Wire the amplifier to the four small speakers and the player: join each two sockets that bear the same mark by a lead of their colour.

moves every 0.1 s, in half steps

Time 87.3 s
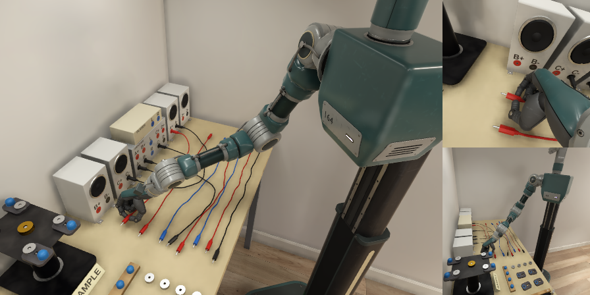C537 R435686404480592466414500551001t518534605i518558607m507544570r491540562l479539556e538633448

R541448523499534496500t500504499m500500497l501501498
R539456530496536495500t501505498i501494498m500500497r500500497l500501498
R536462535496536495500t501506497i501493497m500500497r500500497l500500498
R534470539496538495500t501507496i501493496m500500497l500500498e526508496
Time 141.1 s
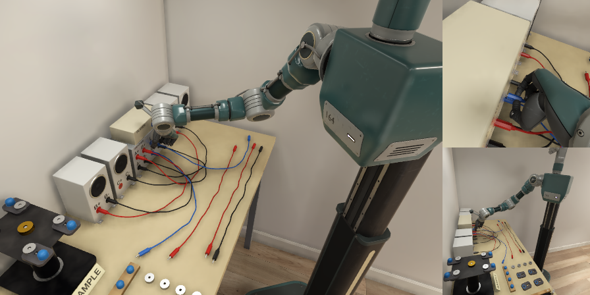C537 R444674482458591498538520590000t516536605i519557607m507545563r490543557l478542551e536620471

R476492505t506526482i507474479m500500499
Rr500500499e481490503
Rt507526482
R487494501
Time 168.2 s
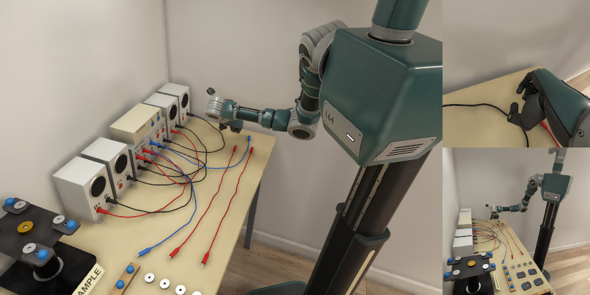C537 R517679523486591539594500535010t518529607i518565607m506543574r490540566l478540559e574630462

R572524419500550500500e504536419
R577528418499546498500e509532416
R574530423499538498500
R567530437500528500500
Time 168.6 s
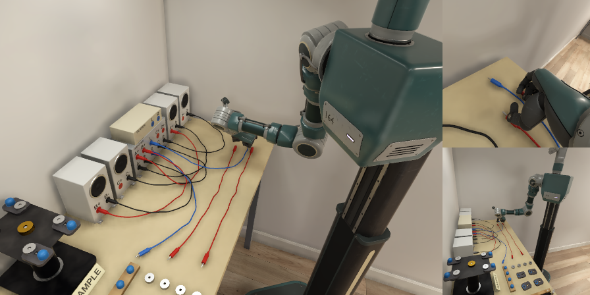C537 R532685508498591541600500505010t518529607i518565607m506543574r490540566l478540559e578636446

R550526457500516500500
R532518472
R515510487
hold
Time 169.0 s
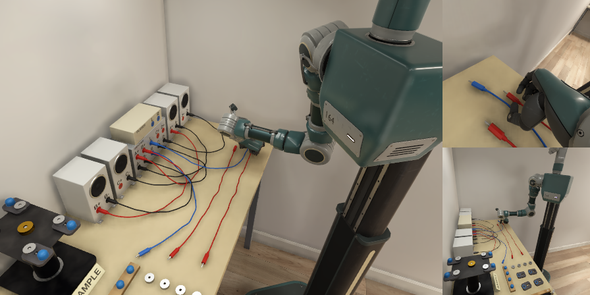C537 R538688503499591541600500501010t518529607i518565607m506543574r490540566l478540559e582636439

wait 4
R499498498
hold
hold
R500500500
hold
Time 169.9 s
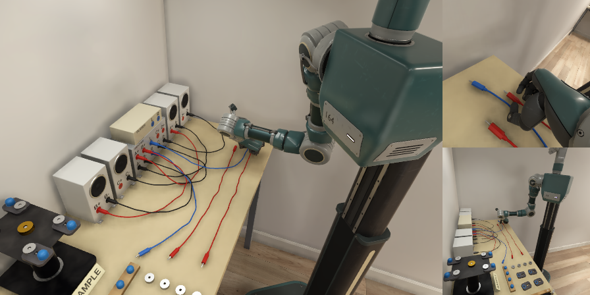C537 R538688503499591541600500501010t518529607i518565607m506543574r490540566l478540559e582636439

R502502499
R507512496
R513524497500502500500
R510528499
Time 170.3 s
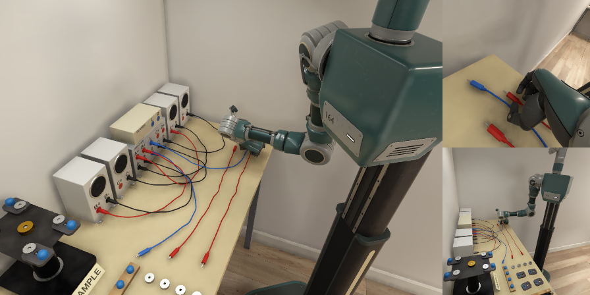C537 R539691503500591541600500501010t518529607i518565607m506543574r490540566l478540559e582636438

R504524499
R500514497
R500506497
hold
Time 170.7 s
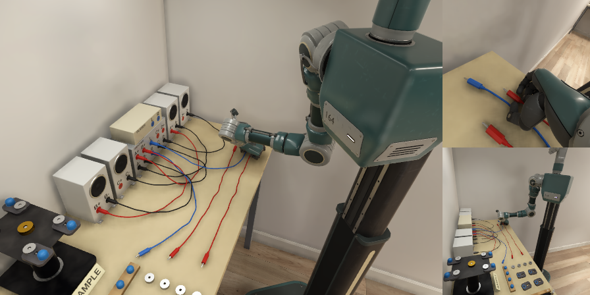C537 R539694503499591541600501500010t519530606i518565607m506543574r490540566l478540559e581637438

hold
Rt499504501i501496501
hold
Ri500495500
Rt499498500i500495500
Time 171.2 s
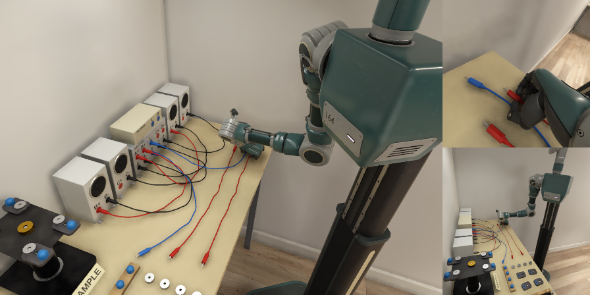C537 R539694503499591541600501500006t518532606i518561608m506543574r490540566l478540559e581637438

Ri500495500
Ri501495500
Ri501495500
Ri500497500
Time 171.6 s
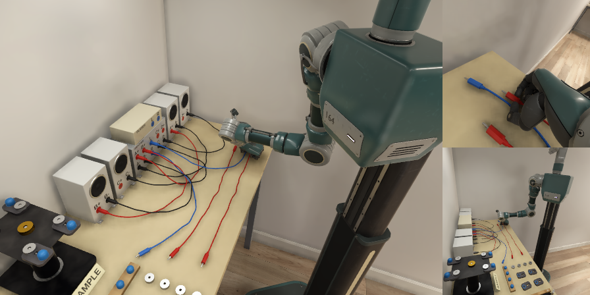C537 R540694503499591541600501500005t518530605i519556608m506543574r490540566l478540559e581637438

Rt500503500i501497498
Rt500508498i501494496m500500497r500500497l500500498
Rt501510497i502491494l501500497
Rt500509497m500500497r500500497
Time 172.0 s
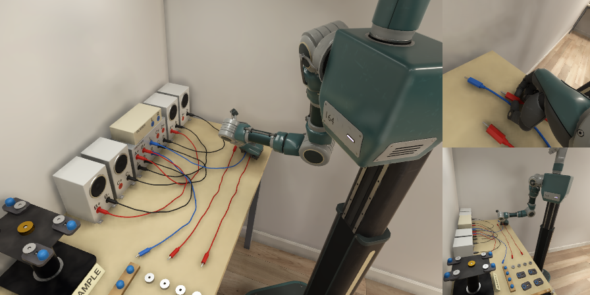C537 R539694503499591541600501500002t519533605i519555608m506544572r490540564l479540558e581637438

R503500497t500508497i502490495m500500497r500500497l501501498
Rt500508497m500500497r500500497l501500498
R500494500i500489494m500500497r500500497l500500498
R494484500t500509496m500500497r500500497l500500498e498498513
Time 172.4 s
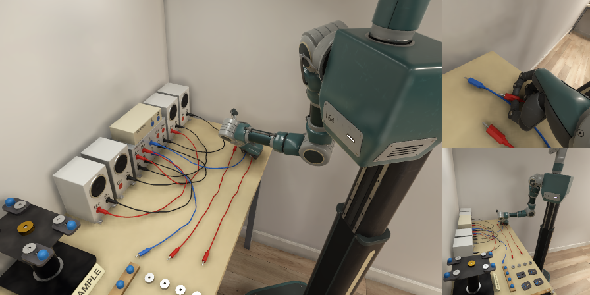C537 R539694503500591541600500500001t518534606i523556609m506544568r490540561l479540555e581637438

R482470500500496500500t500508496i497490494m500500497l500500498e496496517
R467454499501490502500t501505498i498492496m500500497r500501497l500501498
R451444495500482503500t501504498i499493497m500500497l500501498
R436444490498474504500m500501498
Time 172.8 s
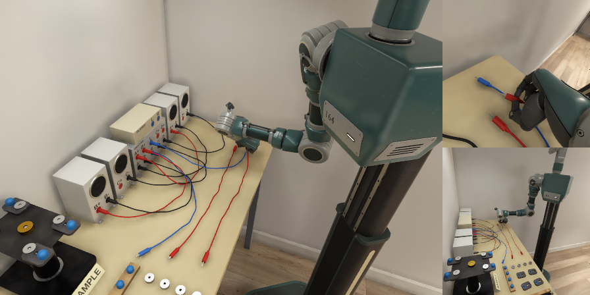C537 R533685503496591541600501507001t517534607i519555609m506544564r491541557l479541553e581636441

R426452485500470506500i501493496r499502499l500501499
R426462482500466506500e486498523
R429470479500466506500e488496523
R432474480498464507500e487496522
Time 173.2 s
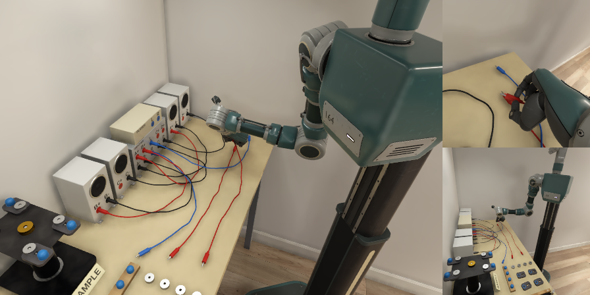C537 R518677500484591538596505529001t517534607i518555609m506545563r490542557l478542552e578636445

R432480477497464505500t501505497r500501499e486498517
R433482478497464505500l500500499e486498517
R433486478497464505500i501492495e484496519
R435486480497464505500i502492495m500501499e486496520
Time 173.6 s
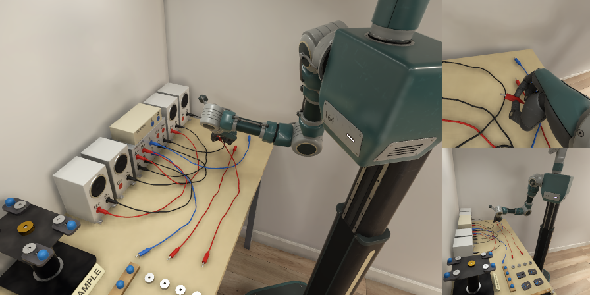C537 R503673496472591530585509552001t517534607i518555609m506545563r490543556l478542551e575635448

R435488480497464505500e484496522
R433488481497464505500t501506497e481496521
R432492482494464505500i501491495e477494522
R429494485495464504500e473494524
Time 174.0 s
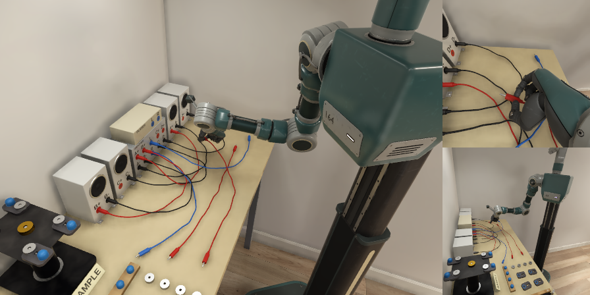C537 R489671492463591519569513572002t517534607i519555609m506546562r490543556l478542551e571634452

R427496489495464504500e468492525
R421496492495464504500e463492527
R418500497495466504500t502507496i502490494e455490528
R413504501495468504500t501508496i502489494e447488525
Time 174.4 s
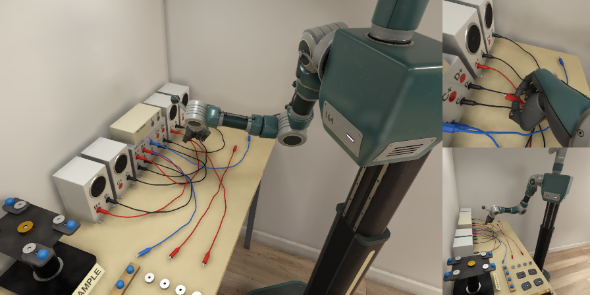C537 R472671490458590506548517586002t517534607i518555609m506546562r490543556l478542551e563633458

R416508507495472504500t502509495i503488493e443488520
R424510510497480503500e442488516
R442510513498488501500
R463508509
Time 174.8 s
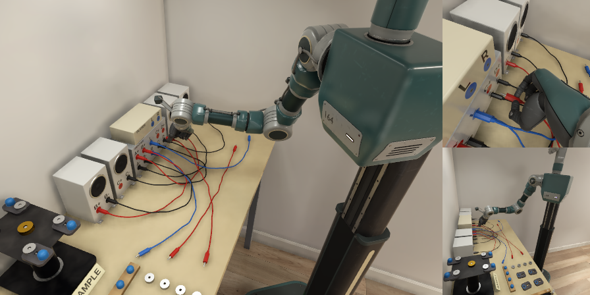C537 R456673492456590498535519592002t517534607i518555609m506545562r490543556l478542551e552631461

R481504506
hold
hold
hold
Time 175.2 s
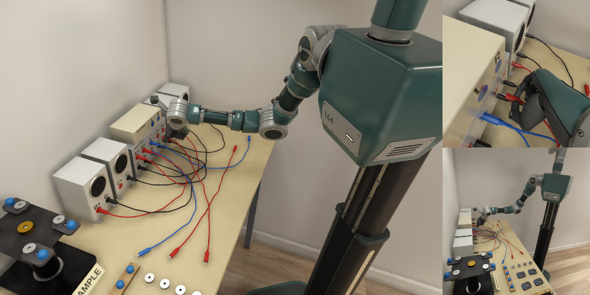C537 R453674493456590497534519592002t517534607i518555609m506545562r490543556l478542551e549630461

hold
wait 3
R500498500497504497500
R495498504496506495500
R491496505497506497500t501508496i502490494
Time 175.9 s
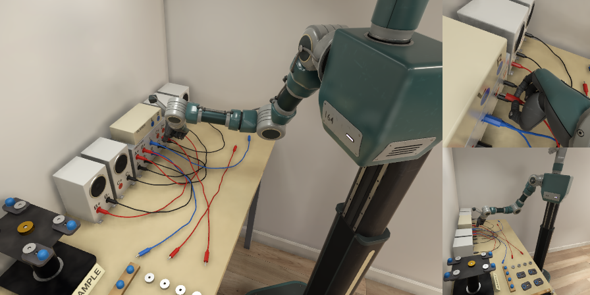C537 R452674493458591497537520591002t517534607i518555609m506545562r490543556l478542551e547630460

R493498504
R494498502
R496498501
hold
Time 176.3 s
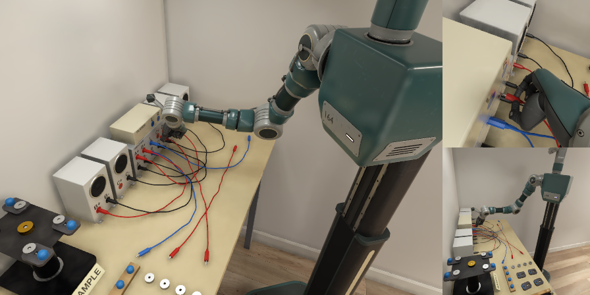C537 R451674494458591497538520590002t517534607i518555609m506545562r490543556l478542551e545629460

hold
hold
R497498503t502514492i504484489m500499502r500500501l501500501
R491498505t503522485i505478482
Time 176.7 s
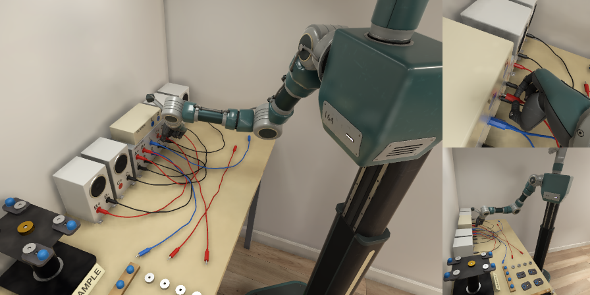C537 R450674494458591497538520590001t516534607i518555609m506545563r490543556l478542551e544629460

R488496505t504525483i506475479m500500501
R485494505t505527480i507473476
R483494504t506528479i507472474m500500499r500500499
R481494503m500500499l500500499
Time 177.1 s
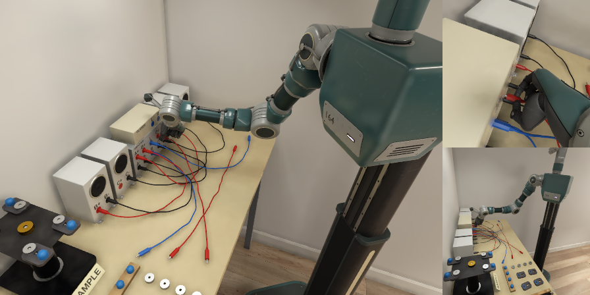C537 R449674495459591497538520590000t514535606i518556609m506545563r490543556l479542552e542629460

R480494504
R476494505
hold
hold
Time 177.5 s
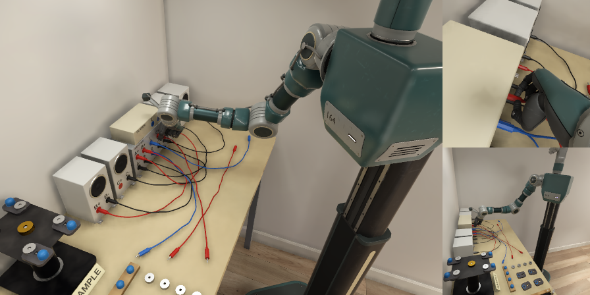C537 R447674495459591497538520590000t514536606i518556609m506545563r490543556l478542551e540628460

hold
hold
R497498503t506521486i505476482
R506498500t502508496i502491495
R509498498t500499500i500501500
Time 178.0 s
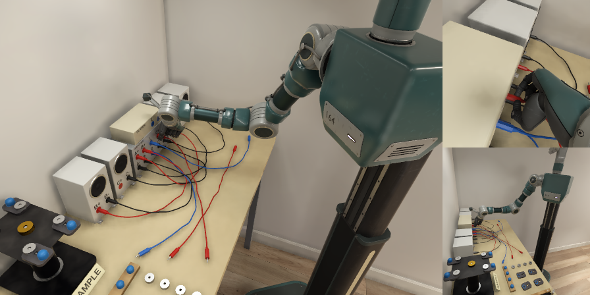C537 R448674495458591497538520590000t514536606i519556609m506545563r490543556l478542551e541628460

R509498498
R509492498t499498500i499502500
R517484498t499498499i499502499
R543478495502504499500t500495500i499506499m500499502r500499502l500499501
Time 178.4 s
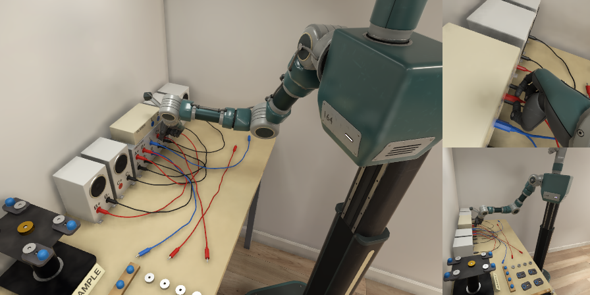C537 R449672495458591497538520590003t514533606i518559609m506545563r490543556l478542551e543629461

R573478492502510499500t502494500i499507499m500499506r500497503e558508508
R602482496504522499500t503497500m500498507r500498506l501498505e574512502
R622486506506536498500t503499500i500502499m500499507r500499504e579514490
R625496516507546496500m500500506r500500503l500499503e568514481
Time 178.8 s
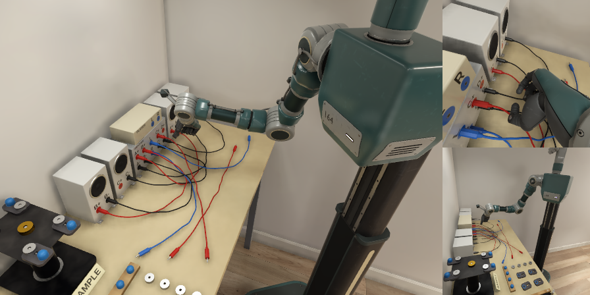C537 R468669496459591506551518584010t516529606i517565608m506543570r490540561l479540555e557631460

R620502526507552496500r500500502l501499503e555512478
R611508533508554493500r500500502e543510479
R606512540508556493500r500500502e530506479
R602518544506556492500m500500501r500500502l500500502e520506483
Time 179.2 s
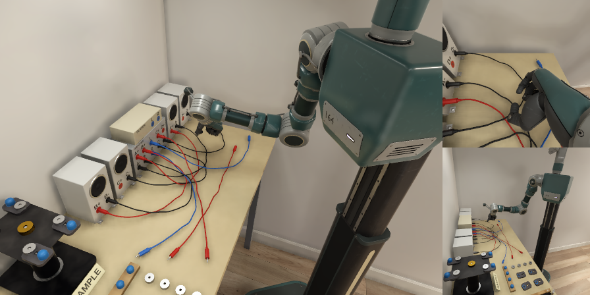C537 R491670503467591524578512561011t517529606i518565608m506543574r490540563l479539557e567633456

R600522548506556492500r500500502e512504487
R600524548506556492500r500500502e509504492
R601526550505554490500e500506482
R603532551503552492500e483516459
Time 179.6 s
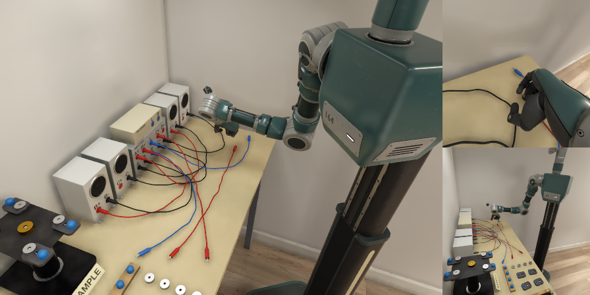C537 R513675514484592537596506526011t517529606i518565608m506543574r490540566l479539559e570634453

R603540548503548492500l500500501e481514463
R596550541502538493500
R584550536502528493500
R561542521
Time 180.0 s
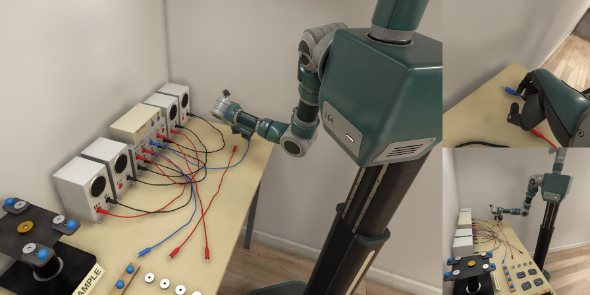C537 R533684523500592540600501498011t517529606i518565608m506543574r490540566l479539560e569636448

R536528511
R515514503
hold
R499500498
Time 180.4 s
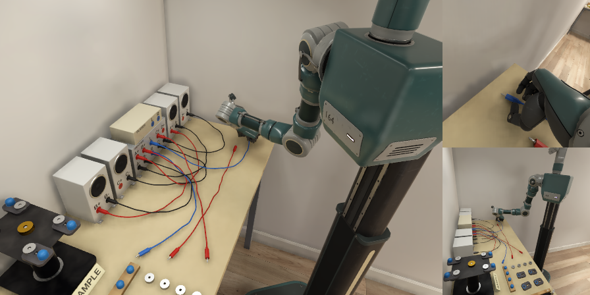C537 R538688524501592540600500497011t517529606i518565608m506543574r490540566l479539560e570636448

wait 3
R499498498
hold
R499498498
hold
